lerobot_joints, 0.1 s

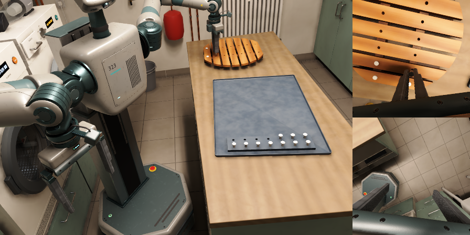R joints -4 113 17 123 -64 87 -143, 402 -450 243, 0 0 -100, 0 -100 0, 128. L joints 76 129 -87 116 -85 79 39, 151 701 74, 0 0 -100, 79 -62 0, 14. Torso joints 666. Base. Camera 901 -672 791, -51 62 -60, 82 56 -12
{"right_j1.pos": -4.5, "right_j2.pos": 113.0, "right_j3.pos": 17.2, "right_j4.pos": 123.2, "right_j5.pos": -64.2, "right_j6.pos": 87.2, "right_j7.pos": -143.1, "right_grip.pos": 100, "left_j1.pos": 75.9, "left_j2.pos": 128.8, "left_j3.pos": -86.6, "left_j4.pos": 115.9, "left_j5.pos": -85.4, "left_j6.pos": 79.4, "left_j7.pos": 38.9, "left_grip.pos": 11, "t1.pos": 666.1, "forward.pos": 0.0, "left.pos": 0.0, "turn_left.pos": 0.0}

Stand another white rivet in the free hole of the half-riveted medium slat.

{"right_j1.pos": -4.5, "right_j2.pos": 113.0, "right_j3.pos": 17.2, "right_j4.pos": 123.2, "right_j5.pos": -64.2, "right_j6.pos": 87.2, "right_j7.pos": -143.1, "right_grip.pos": 100, "left_j1.pos": 75.9, "left_j2.pos": 128.8, "left_j3.pos": -86.5, "left_j4.pos": 116.2, "left_j5.pos": -85.4, "left_j6.pos": 79.4, "left_j7.pos": 39.3, "left_grip.pos": 0, "t1.pos": 666.1, "forward.pos": 0.0, "left.pos": 0.1, "turn_left.pos": 0.0}
